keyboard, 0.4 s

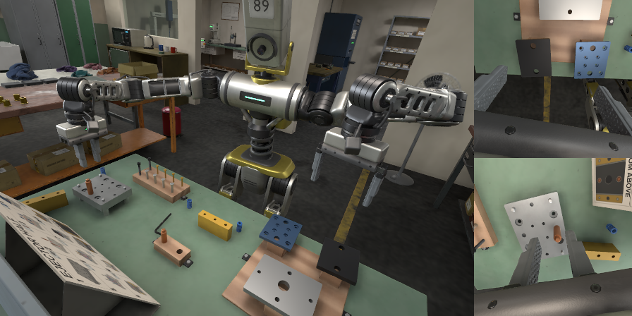R -404 392 645, 0 100 0, -50 0 -87, 32. L 256 298 454, 0 100 0, -72 0 69, 110. Base. Camera 590, 4 47 88, 100 -9 0

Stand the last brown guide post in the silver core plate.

R> d77 f22 s42 x1
